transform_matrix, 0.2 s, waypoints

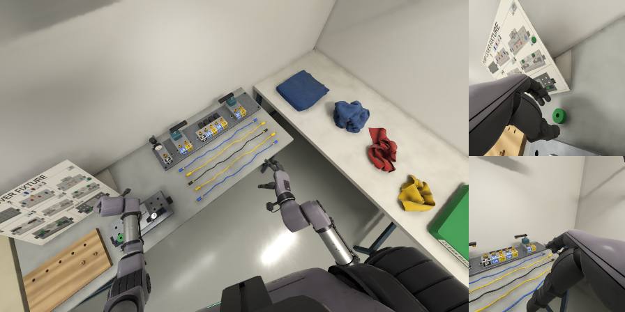R 342 -197 1090, 57 32 -75, 75 -57 33, 96, tips 15 -12 123, 26 105 124, 5 106 125, -16 106 122, -40 102 103. L 446 548 925, -12 16 -98, -58 -81 -6, 49, tips 15 -15 125, 23 -79 126, 5 -80 125, -11 -40 66, -27 -38 59. Base. Camera 213 -17 1765, 35 -11 -93, -30 -95 0
right matrix: 0.327 0.752 0.573 0.342 0.754 -0.573 0.321 -0.197 0.570 0.328 -0.754 1.090; gripper: 0.096; thumb: 0.015 -0.012 0.123; index: 0.026 0.105 0.124; middle: 0.005 0.106 0.125; ring: -0.016 0.106 0.122; little: -0.040 0.102 0.103
left matrix: 0.802 -0.584 -0.123 0.446 -0.564 -0.809 0.163 0.548 -0.195 -0.061 -0.979 0.925; gripper: 0.049; thumb: 0.015 -0.015 0.125; index: 0.023 -0.079 0.126; middle: 0.005 -0.080 0.125; ring: -0.011 -0.040 0.066; little: -0.027 -0.038 0.059
base: 0.000 0.000 0.000

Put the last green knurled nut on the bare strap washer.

right matrix: 0.327 0.751 0.574 0.342 0.754 -0.573 0.320 -0.197 0.569 0.328 -0.754 1.090
left matrix: 0.869 -0.492 -0.055 0.439 -0.489 -0.870 0.065 0.561 -0.080 -0.030 -0.996 0.922; ring: -0.012 -0.040 0.066
